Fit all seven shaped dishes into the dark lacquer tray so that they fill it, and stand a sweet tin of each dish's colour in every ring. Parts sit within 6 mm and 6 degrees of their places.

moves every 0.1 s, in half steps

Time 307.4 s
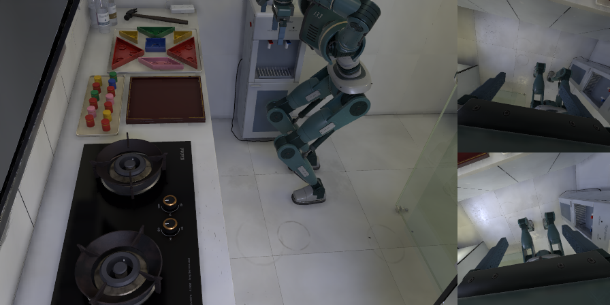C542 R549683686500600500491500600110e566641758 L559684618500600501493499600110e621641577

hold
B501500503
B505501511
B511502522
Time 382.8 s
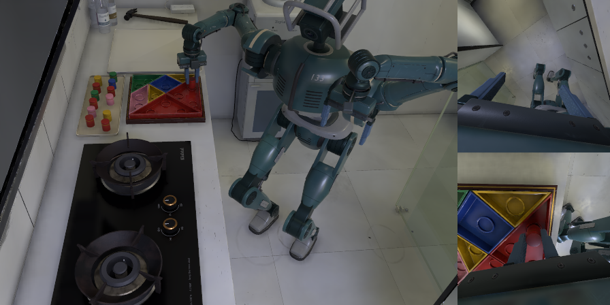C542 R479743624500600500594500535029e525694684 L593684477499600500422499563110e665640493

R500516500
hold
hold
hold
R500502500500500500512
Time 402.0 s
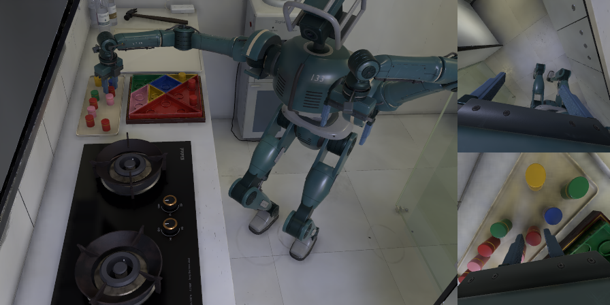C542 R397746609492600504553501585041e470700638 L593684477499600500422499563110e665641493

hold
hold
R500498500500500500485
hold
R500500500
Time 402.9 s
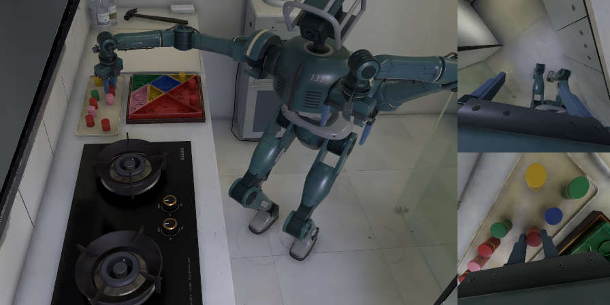C542 R397745609492600504553501585029e470700638 L593684477499600500422499563110e665641493

R527440499
R554440498
R581460498
R600486498
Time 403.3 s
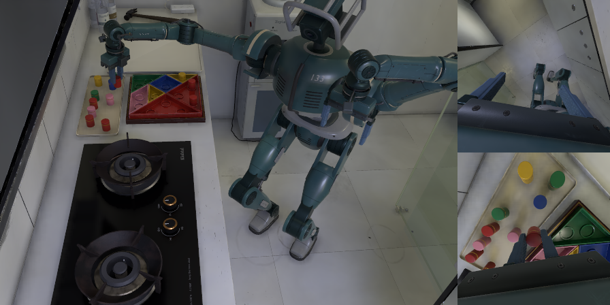C542 R408734609491600504553501585029e474696646 L593684477499600500422499563110e665641493

R608498500
R610500500e552478569
R609502498e551486559
R610502497
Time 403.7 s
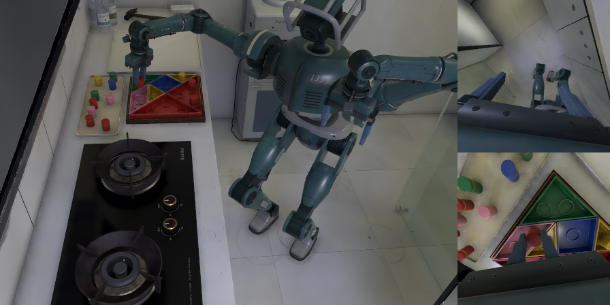C542 R430734609491600504553501585029e485692661 L593684477499600500422499563110e665641493

R610502497
R610502497
R605502497
R602506497
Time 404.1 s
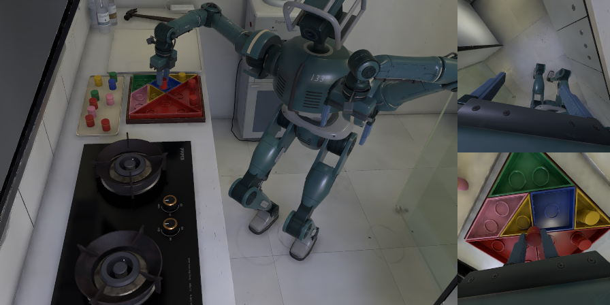C542 R451734609491600504553501585029e496689671 L593684477499600500422499563110e665641493

R581514498
R555520500
R527516499
R510506499
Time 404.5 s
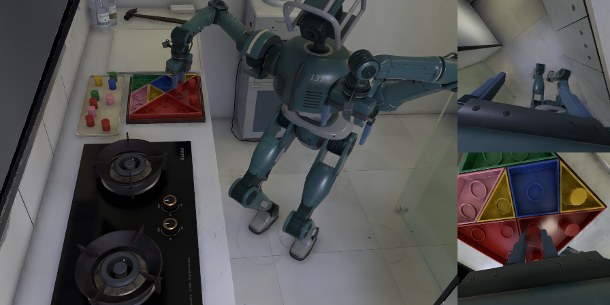C542 R466737609492600504553501585029e502687674 L593684477499600500422499563110e665641493

hold
hold
R499512499e499508501
R497524500
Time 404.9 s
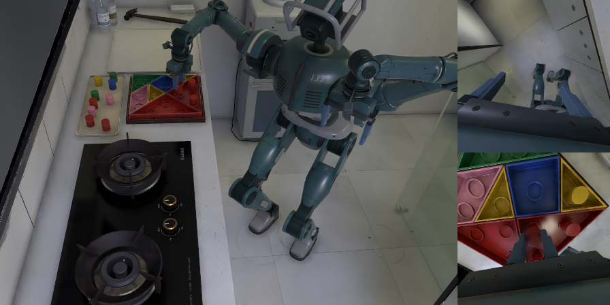C542 R466739608492600504553501585029e502688674 L593684477499600500422499563110e665641493

R499528501
R501522501
R500518500
R500516500
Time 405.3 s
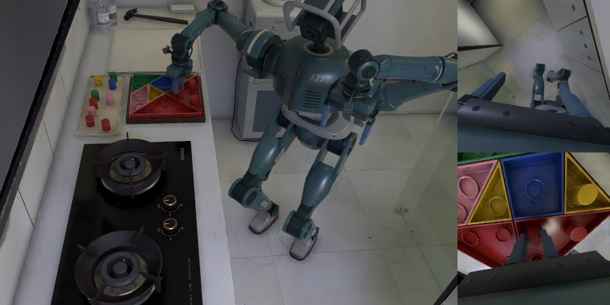C542 R466744609492600504553501585029e502688674 L593684477499600500422499563110e665641493

hold
R500502500
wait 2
R500502500500500500512
hold
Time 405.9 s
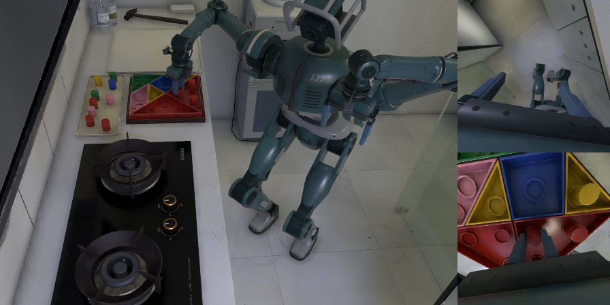C542 R466744609492600504553500585034e502688674 L593684477499600500422499563110e665641493

hold
hold
R499486499
R494464494
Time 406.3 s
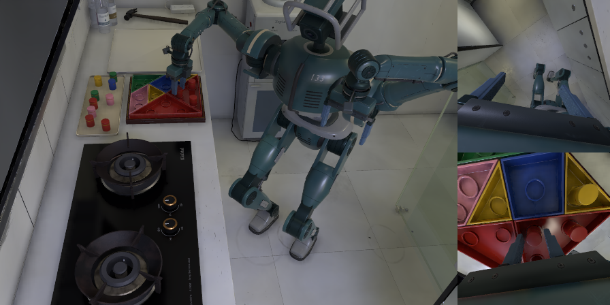C542 R466742608492600504553501585041e502688674 L593684477499600500422499563110e665641493

R476456481500498500500
R450466459500494500500
R429480440500490500500
R422492436500488500500
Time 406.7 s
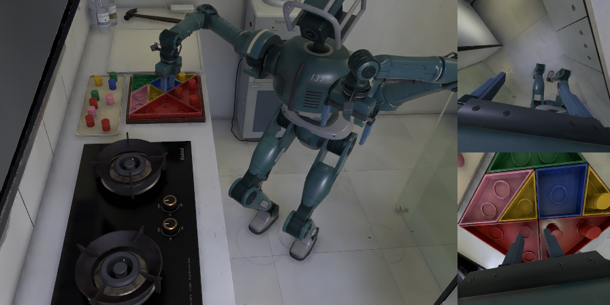C542 R454736599492600504549501587041e491690667 L593684477499600500422499563110e665641493

R421496434500488500500
R420500433501486501500
R420500433500484503500
R420500433499484501500
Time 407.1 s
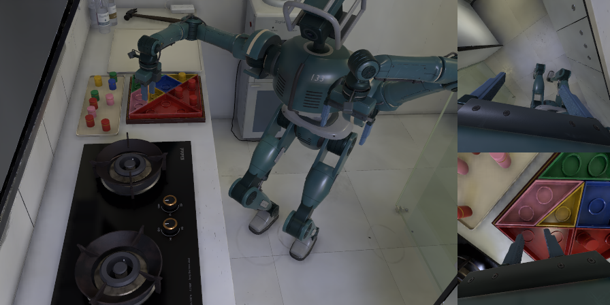C542 R439735586492600503540500591041e477695651 L593684477499600500422499563110e665641493

R421500434500484500500
R420500433501484501500
R420500433500486503500e465506411
R418500434500486503500
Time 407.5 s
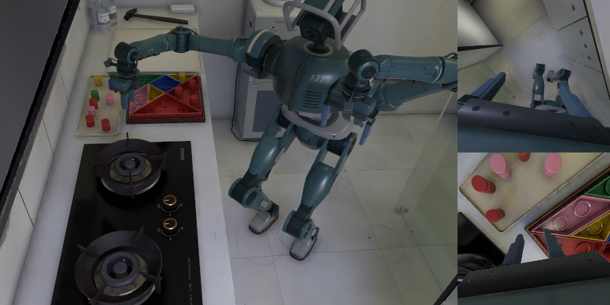C542 R423736571493600502530500595041e467699631 L593684477499600500422499563110e665641493

R418500434500486503500
R421504434500486503500
R432512446500490503500
R451520463500494503500
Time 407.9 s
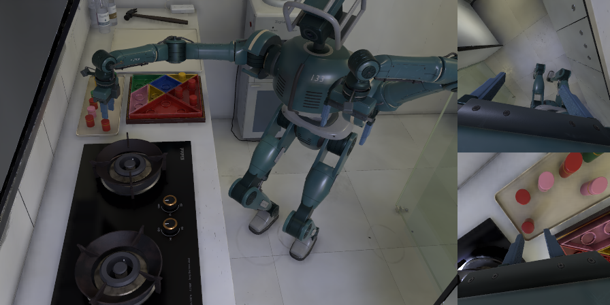C542 R406737557493600501520500598041e464698608 L593684477499600500422499563110e665641493

R474520484500496503500
R487510495
hold
hold
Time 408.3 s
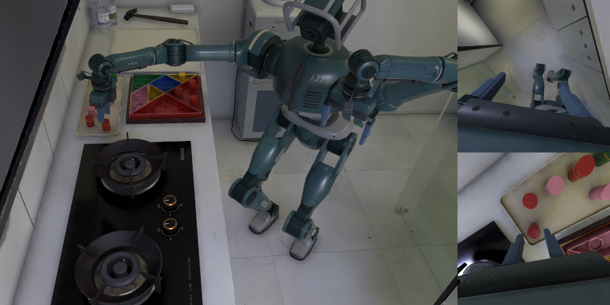C542 R404739555492600501519500598041e464698603 L593684477499600500422499563110e665641493

R499512501
R497526500
R500536500
R501536499
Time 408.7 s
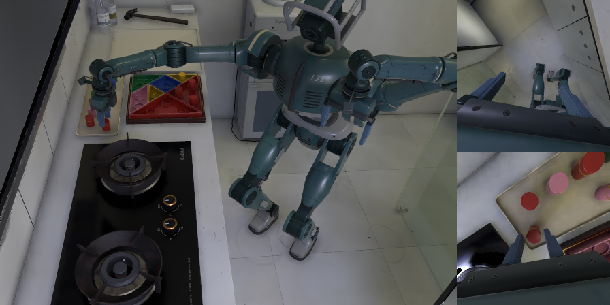C542 R403744555491600501519500598041e464700604 L593684477499600500422499563110e665641493

R500522500
R500508500
hold
R500500500500500500485
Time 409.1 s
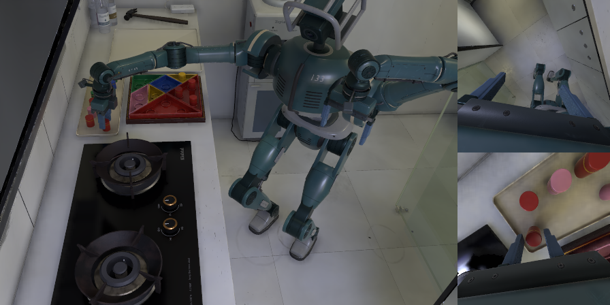C542 R403747555491600501519501598041e464701604 L593684477499600500422499563110e665641493

hold
hold
hold
R500494500
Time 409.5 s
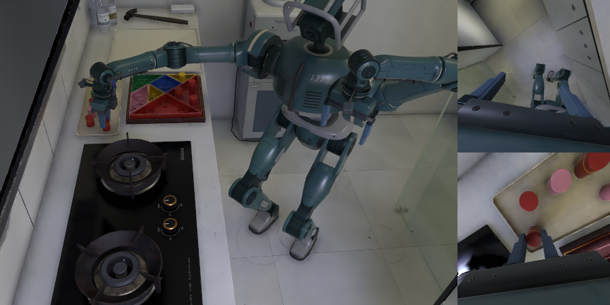C542 R403747555491600501519500598029e464701604 L593684477499600500422499563110e665641493

R500474500
R506454500
R532446511
R562450524
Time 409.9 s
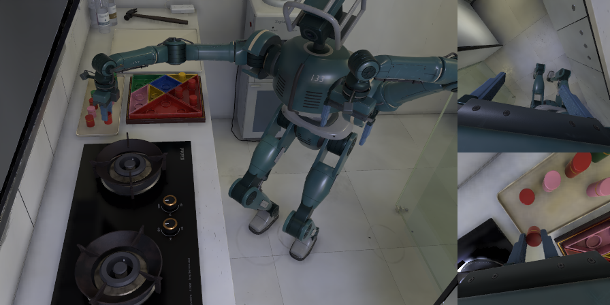C542 R408738557491600501519501598029e464698607 L593684477499600500422499563110e665641493

R587470536
R598490539
R601500539
R604502539
